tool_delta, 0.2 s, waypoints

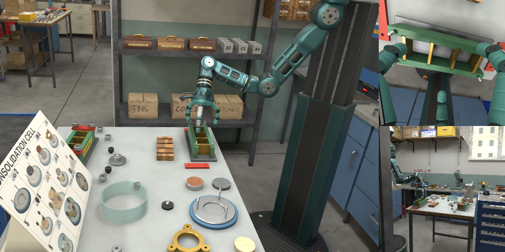R 89 578 1282, 1 100 -1, 19 1 98, 120, tips 0 -68 153, 59 34 153, -59 34 153. Base. Camera 1538, 3 42 91, 100 -7 0

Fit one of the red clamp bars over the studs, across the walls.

R522561504501500531485t500504500i491495500m510494500 B500500500
